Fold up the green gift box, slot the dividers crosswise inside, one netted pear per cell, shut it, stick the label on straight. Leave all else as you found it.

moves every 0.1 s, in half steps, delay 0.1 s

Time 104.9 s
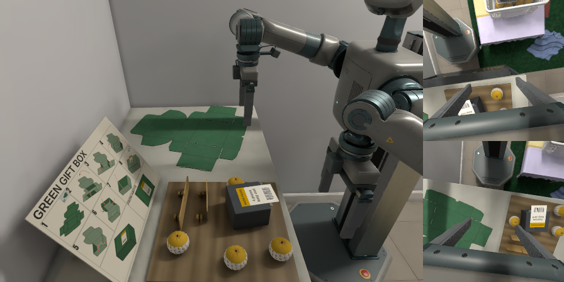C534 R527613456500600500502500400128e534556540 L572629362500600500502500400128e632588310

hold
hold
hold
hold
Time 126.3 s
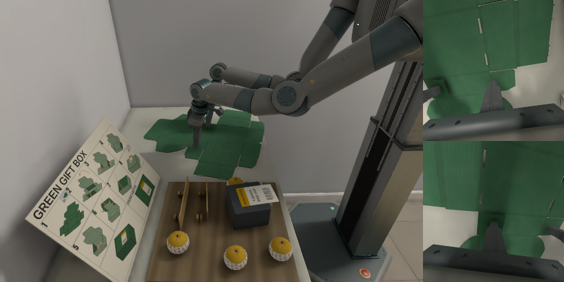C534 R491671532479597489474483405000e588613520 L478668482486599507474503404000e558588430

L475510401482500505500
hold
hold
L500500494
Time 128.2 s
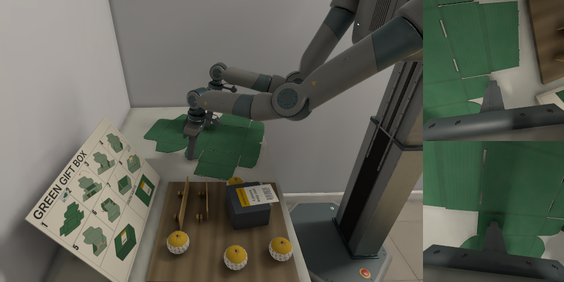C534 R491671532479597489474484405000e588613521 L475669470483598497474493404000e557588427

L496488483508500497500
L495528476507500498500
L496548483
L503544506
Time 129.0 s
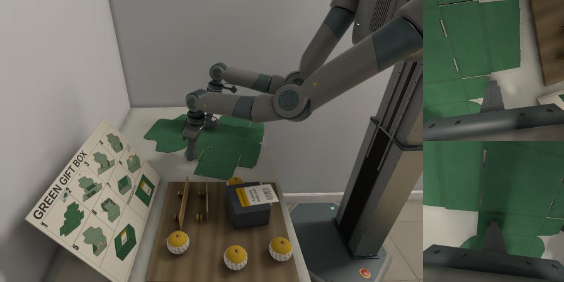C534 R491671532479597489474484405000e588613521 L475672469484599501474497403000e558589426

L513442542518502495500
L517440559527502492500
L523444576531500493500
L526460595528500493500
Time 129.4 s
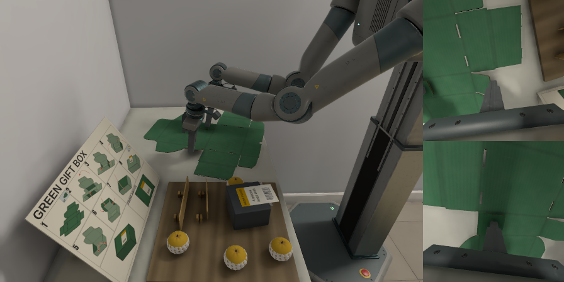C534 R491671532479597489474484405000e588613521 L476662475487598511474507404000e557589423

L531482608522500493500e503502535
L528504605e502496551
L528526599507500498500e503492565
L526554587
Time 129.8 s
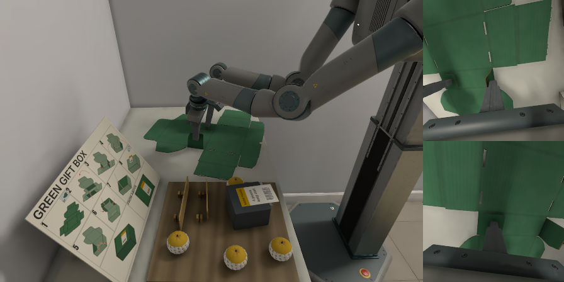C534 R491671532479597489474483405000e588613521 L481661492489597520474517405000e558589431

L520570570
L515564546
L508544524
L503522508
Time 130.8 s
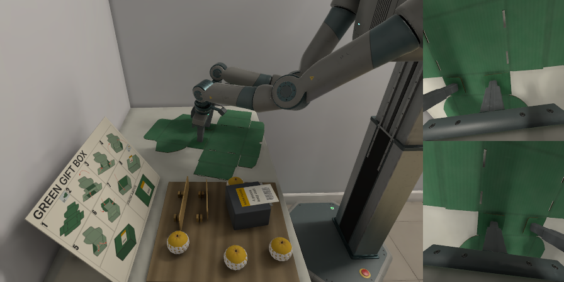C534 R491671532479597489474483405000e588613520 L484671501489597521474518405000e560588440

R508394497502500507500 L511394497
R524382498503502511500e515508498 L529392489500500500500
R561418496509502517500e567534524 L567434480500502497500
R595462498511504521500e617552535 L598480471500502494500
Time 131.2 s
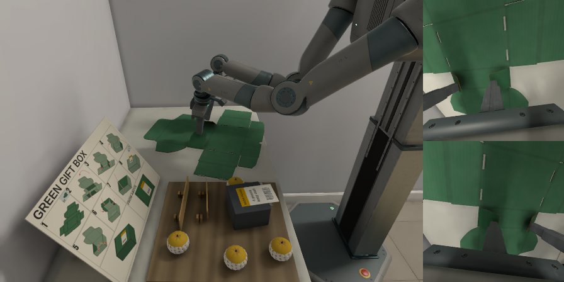C534 R492657532475596490474483405000e592615519 L485657501489597521474518405000e561592433

R619500507513502518500e644556530 L620518467498502493500
R628518515513502512500 L632532464498502493500
R630528530513500504500 L634538463498502493500
R628536542514500497500 L634540461498502493500
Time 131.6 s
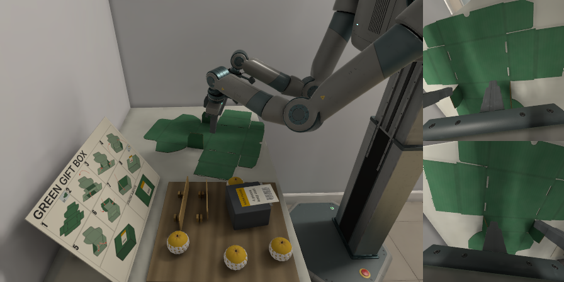C534 R510656533466594498474488404000e615623523 L503659496492598520474518405000e573603423

R628540550514500491500 L633540462498500493500e581556442
R628542553514500488500 L633540465498500493500
R630542557514500488500 L626540467498500493500
R628542559514502488500 L613542469498502493500
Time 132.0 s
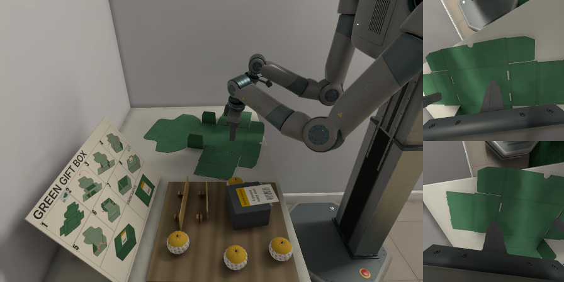C534 R528661540469595504474495404000e628625526 L521664491495598520474518405000e583611416

R628540559515502489500 L578544477
R621538555514500488500 L543546488
R588528540511500491500 L518536495
L507522498
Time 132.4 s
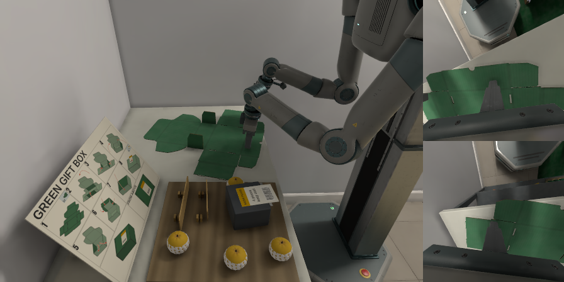C534 R550669550475596512474505404000e649625530 L536672487497598519474518405000e593616410

hold
hold
R503500500
hold
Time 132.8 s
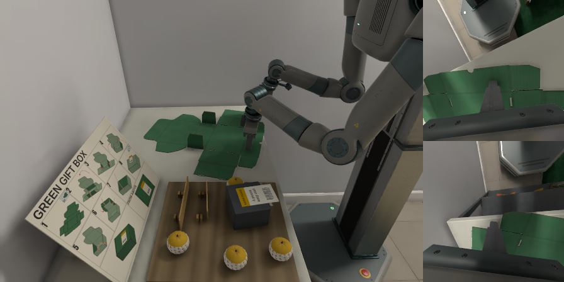C534 R554670552477596514474507404000e651625531 L536673487498598519474518405000e593616410

hold
hold
R503498497
hold
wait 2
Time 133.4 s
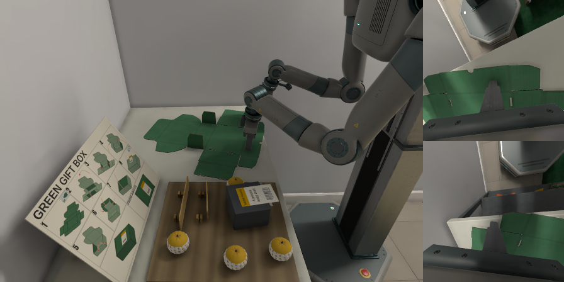C534 R554670551477596514473507404000e651625531 L536673487498598519474518405000e593616410

hold
R500512497 L503512500
R498524490499500501500 L503514500
R496526480
R493514475
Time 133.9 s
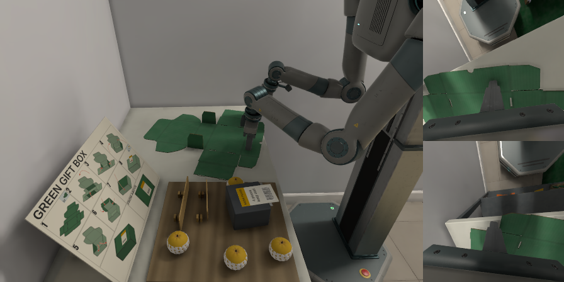C534 R554673550477596513473507404000e652625530 L536673487498598519474518405000e593616410

R493500478
R495488482
R494460483497498500500
R495438482496498502500
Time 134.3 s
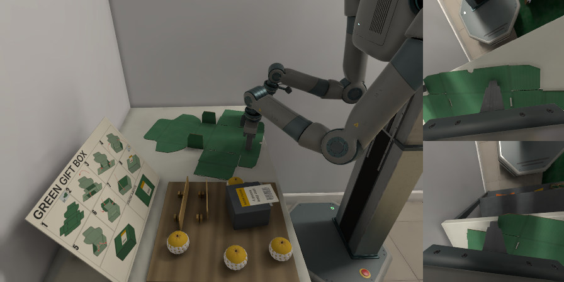C534 R554673549477596514473508404000e651624529 L536673487498598519474518405000e593616411

R499452499493498502500
R505488518492500503500 L503514500
R507528525
R505550515
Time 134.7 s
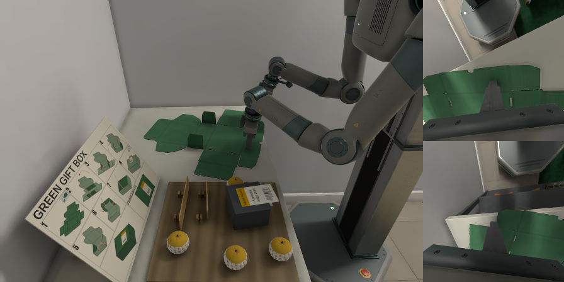C534 R554668550476597511474504404000e650625530 L536673487498598519474518405000e593616411

R500542494
R495522476
R493492472499500501500
R495468476496500502500
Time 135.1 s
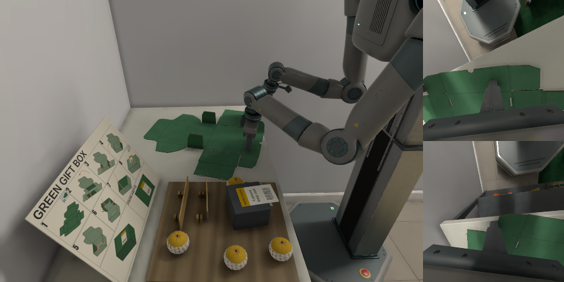C534 R554673549476597511473504404000e652625529 L536673487498598519474518405000e593616410

R492452468487498505500
R488442457479498505500
R485440443473498508500
R481444426471500508500
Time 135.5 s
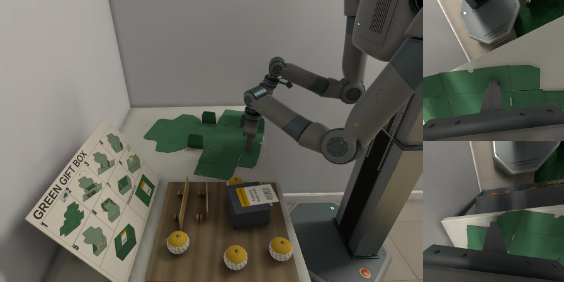C534 R553664545474597504473497404000e649625528 L536673487498598519474517405000e593616411

R476458408472500507500
R470480394478500507500e483498465
R470504396486500503500e492498479
R473526399e500500497
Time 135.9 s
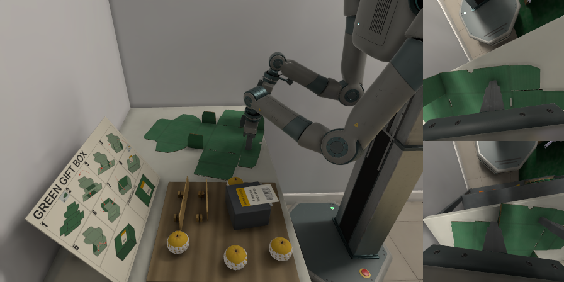C534 R548660530471595492474484405000e646625522 L536673487498598519474518405000e593616411

R480554413e506500508
R483570430e510500507
R490562455
R495544476 L503510497
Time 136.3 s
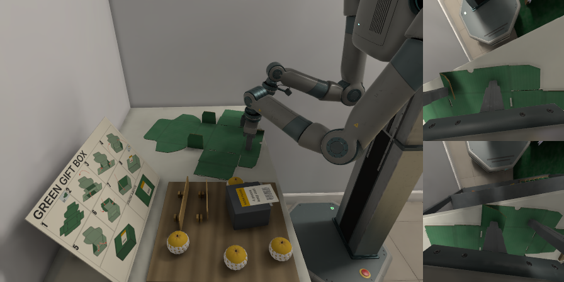C534 R545669518471595491474483405000e647624523 L536673487498598519474518405000e593616411

R500524492499500501500 L501492493496500502500
L498470482492500503500
L489466447485500505500
L478470409480500506500
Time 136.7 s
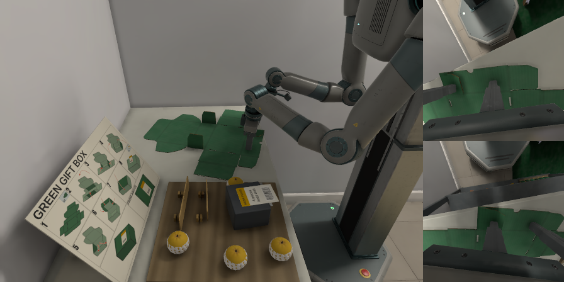C534 R545671517470595491474483405000e648624523 L536671485497599517474515405000e593616410

L468486378478500507500
L462496364476500505500
L462506361476500505500
L465512367476500505500
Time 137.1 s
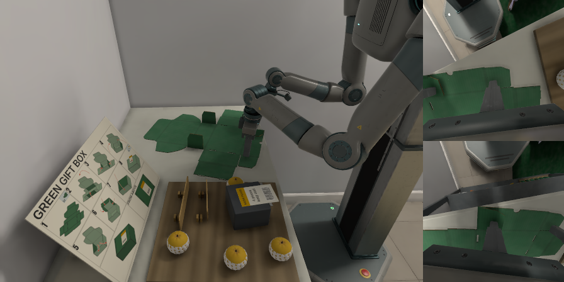C534 R545671517470595491474483405000e648624523 L531669467494600505474503404000e591614402

L475512403482500505500
L486506444
hold
hold
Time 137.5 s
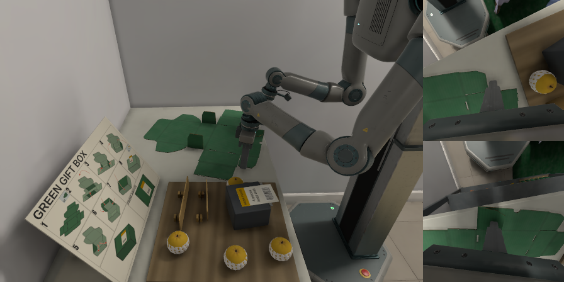C534 R545671517470595491474483405000e648624523 L527670452491600496473494404000e590611393

hold
hold
R501512499 L502514507
R501514499 L503526514
L505528524
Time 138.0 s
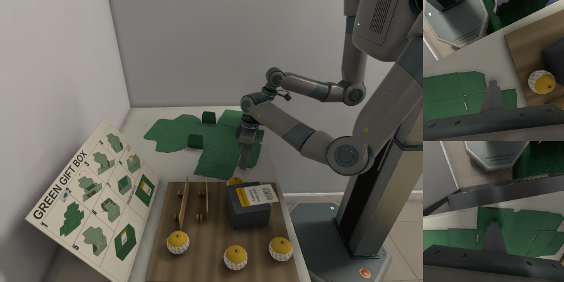C534 R545671517470595491474483405000e648624523 L527672453491600496474493404000e590611393

L507516528
L505500524e492500514
L505490521
L505462518503500500500
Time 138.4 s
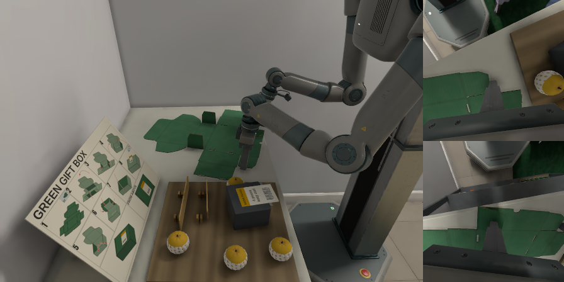C534 R545671517470595491474483405000e648624523 L528673455491599494474492404000e589612396

L505440521507500498500
L502452504
L497488486508500497500
L495528479
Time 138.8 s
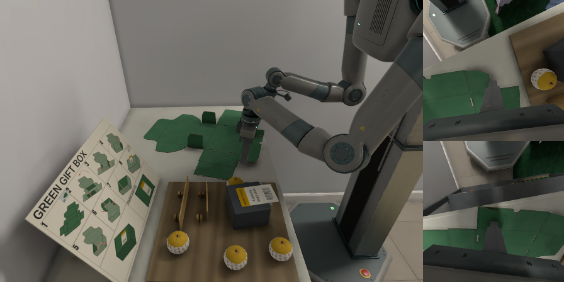C534 R545671517470595491474483405000e648624523 L528667456492600497474495404000e588611394

L496550483
L503544506
L507522522501500501500
L507492528503500500500
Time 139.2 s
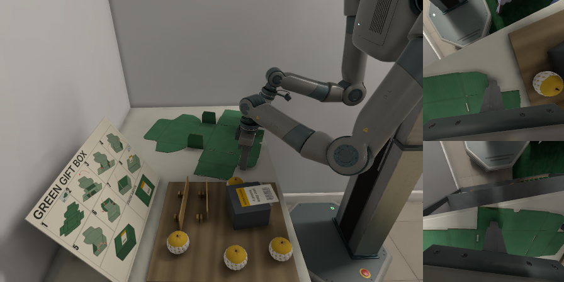C534 R545671517470595491474483405000e648624523 L528674455493600498474497404000e590612394

L507468525506500500500
L510450534513502498500
L513442545520502496500
L518440560525500493500
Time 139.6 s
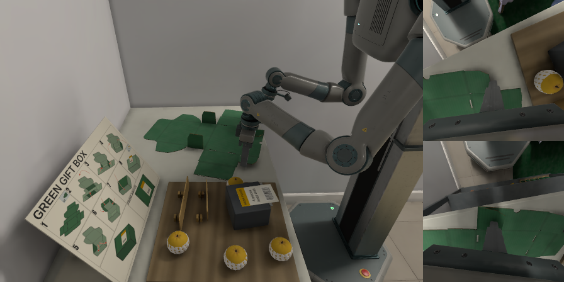C534 R545671517470595491474483405000e648624523 L528668457493600502474500403000e589611394

L522444577529500492500
L526458595528500493500
L530480609524500495500
L528504605514500497500
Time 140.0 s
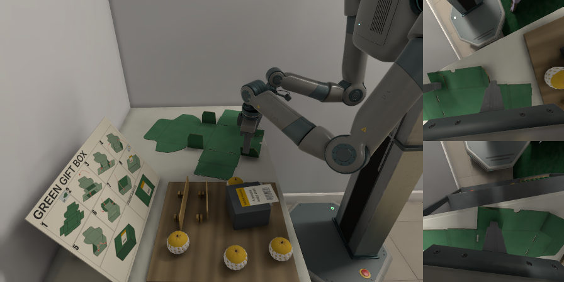C534 R545671517470595491474483405000e648624523 L532660470497599515474514404000e590613399

L527526601
L526554587
L521570571
L513562545
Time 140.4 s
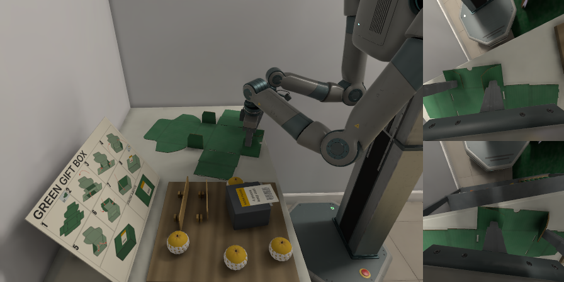C534 R545671517470595491474483405000e648624523 L536667484498598518474517405000e592615409

L508544524
L503524508
hold
hold
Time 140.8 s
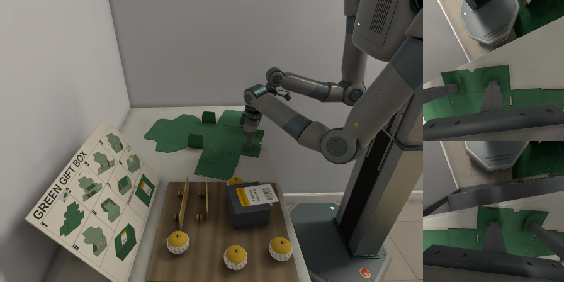C534 R545671517470595491474483405000e648624523 L536671487498598518474517405000e593616411

hold
R501470499500500503500 L503468500500514503500
R500428497502498507500 L504424498500528506500e468484476
R494394495502494510500 L505388494500542508500
R487388493500486511500 L507378487498548509500
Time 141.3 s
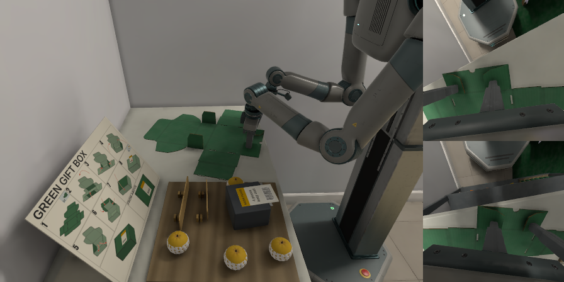C534 R544666517469594491475483405000e647625522 L536666487498598518466517407000e589614409

R465422484496466507500 L505410480495558509500
R441462478494446503500 L500446473490568507500
R422496472491432498500 L496478469488574508500
R415512471490424496540 L493490469485576508540
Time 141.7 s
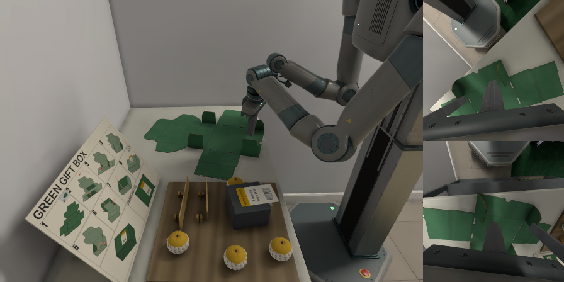C534 R538654514467593484494481402000e635626529 L537652484498599516437511423000e580608404

R414524470490422496540 L494496468486576509540
R415532471490422496540 L497496470486578509540
R414542472490422496540 L500498476489578506540
R418548476490426496540 L499500480489578503540
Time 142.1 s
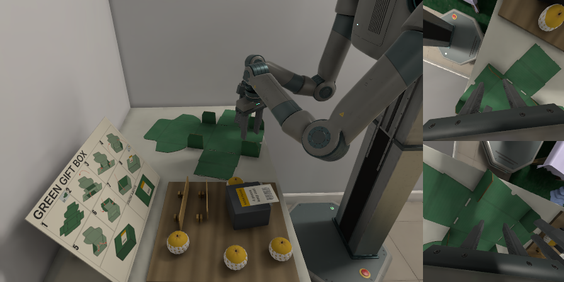C534 R524658509481593468534475409071e614624541 L536651479499600508411503455071e573602399

R440536485491446498536 L501502484490578502500
R467522491 L501504487492578500500
L502504489492578500500
L504504490492574500500
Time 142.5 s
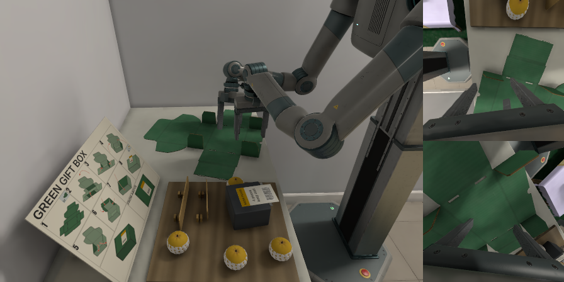C534 R515664507493591460558471424116e602620546 L535652477500600503400500497096e567596397

L504502493494554500500
L503502494497532500500
hold
hold
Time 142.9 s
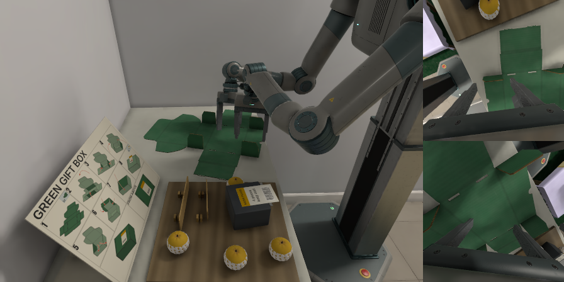C534 R515664507493591460558471424116e602620546 L536653475500600500403500526096e564593396

L503498500
hold
hold
hold
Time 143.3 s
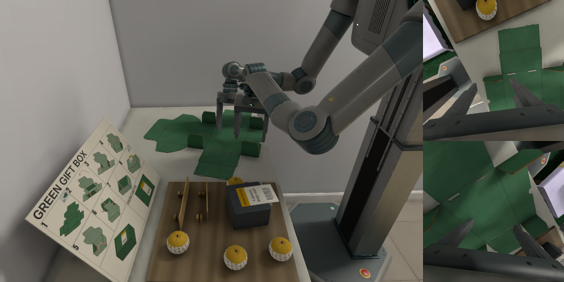C534 R515664507493591460558471424116e602620546 L536653475500600500404500527096e564593396

L503498500
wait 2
R504516498 L503530497
R507534498501500501500 L500560494
R511546497e514506491 L497574494
R511544497e515506489 L491562498
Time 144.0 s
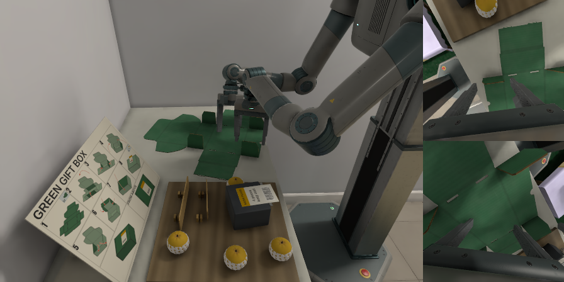C534 R515668507492591460558472424116e603620546 L535659475501600500404501527096e566595396

R511534497 L485534502
R511532497 L476508505
L471484508
L466470510
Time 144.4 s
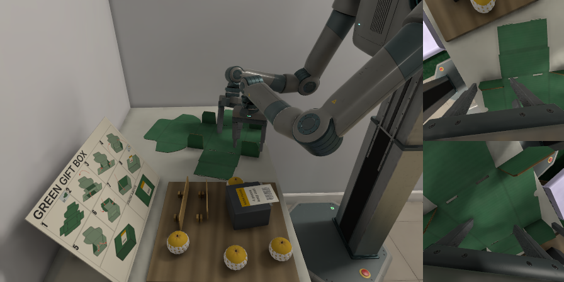C534 R515669507489592463559476423115e605621545 L533663475500600500404500527096e565595398

L465462511
L455460513500498503500
L447462513
L438464517
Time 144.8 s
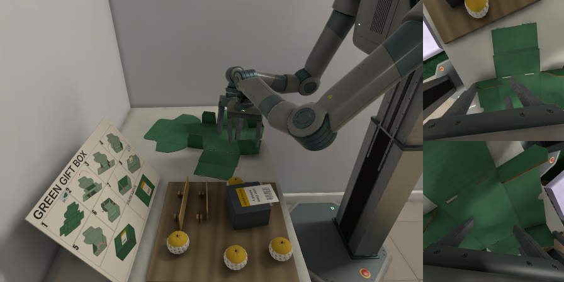C534 R515669507488592464560477423115e605621545 L529658476501600500404501526096e562593399

L431472518
L427482520
L424492520
L426502521
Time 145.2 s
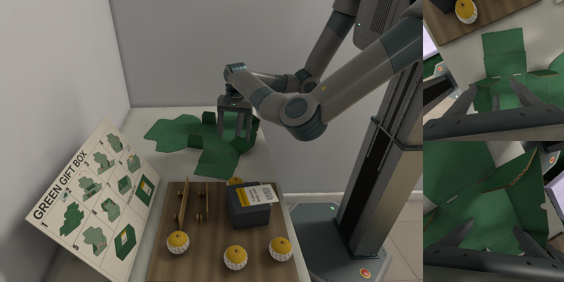C534 R515669507488592464560477423115e605621545 L517653480501600500403501526096e556587406

L430512520
L438520517
L454524512
R510520498 L472524507
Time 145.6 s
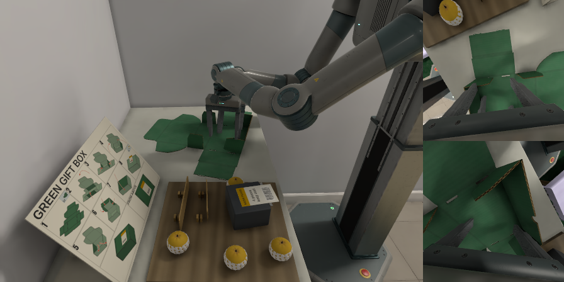C534 R515669507488592464560477423115e605621545 L507654483501600500403501526096e553584412

R504482498 L486518503
R500440500
R510408498
R525394493
